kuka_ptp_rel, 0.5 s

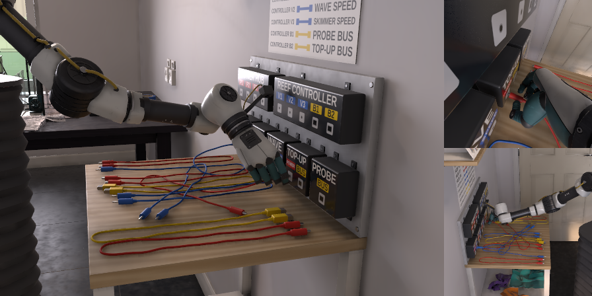R joints 12 47 55 1 -65 126, 360 -765 45, 40 -28 -87, -58 -81 0, 8, tips 17 30 106, 18 64 108, 6 43 74, -10 40 66, -21 39 60. Torso joints 402. Base. Camera -468 -1225 373, 77 58 -26, 61 -80 1

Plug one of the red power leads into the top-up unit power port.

PTP_REL {A1 0.03, A2 -0.01, A3 -0.06, A4 0.00, A5 0.04, A6 -0.02}
GRIP(2.8)
SET_thumb({thumb_x -0.2, thumb_y 1.4, thumb_z 0.2})
SET_index({index_x 0.6, index_y -7.1, index_z 0.2})
